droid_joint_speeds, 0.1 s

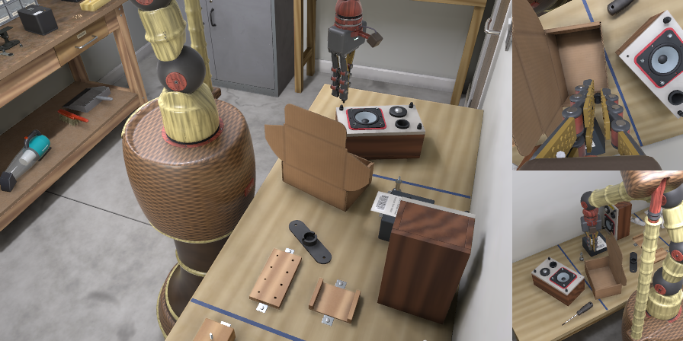R joints -19 -9 26 109 -1 55 -140, 435 135 293, -1 -2 -100, 35 94 -2, 8. Torso joints 286. Base. Camera 692 -876 935, -35 66 -66, 91 41 -7

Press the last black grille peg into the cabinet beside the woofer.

[-0.35, 0.36, 0.25, -0.07, -0.03, -0.47, 0.02, 0.95, 0.000, 0.000, 0.000, 0.00]
